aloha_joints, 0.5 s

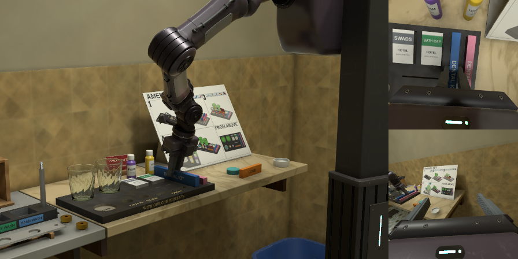R joints -27 80 -45 82 65 52 -95, 358 -407 1039, 70 71 -7, 71 -70 -3, 110. L joints -10 58 -31 104 -32 -46 -81, 368 325 847, 30 10 -95, 31 -95 0, 17. Torso joints 900. Base. Camera -1122 1030 1290, 87 -45 -18, -46 -89 0
[-0.168, 1.014, -0.543, 1.822, -0.556, -0.803, -1.407, 0.16, -0.474, 1.401, -0.782, 1.427, 1.134, 0.907, -1.652, 1.00, 0.900, 0.000, 0.000, 0.000]

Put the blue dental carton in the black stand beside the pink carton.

[-0.156, 0.995, -0.567, 1.785, -0.518, -0.793, -1.443, 0.14, -0.473, 1.401, -0.781, 1.428, 1.131, 0.907, -1.652, 1.00, 0.900, 0.000, 0.000, 0.000]
